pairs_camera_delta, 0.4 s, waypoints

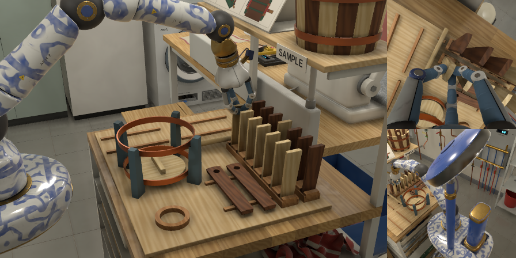R 127 -58 1284, 26 76 60, 35 50 -79, 8, tips 0 -18 147, 7 6 146, -7 5 146. Base. Camera 1565, -2 -90 -44

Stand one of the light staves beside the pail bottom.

position x=+0 y=-6 z=-4 grip=-8 thumb thumb_x=+0 thumb_y=+17 thumb_z=-9 index index_x=-16 index_y=-13 index_z=-12 middle middle_x=+16 middle_y=-12 middle_z=-12 | base forward=+0 left=+0 turn_left=+0.0
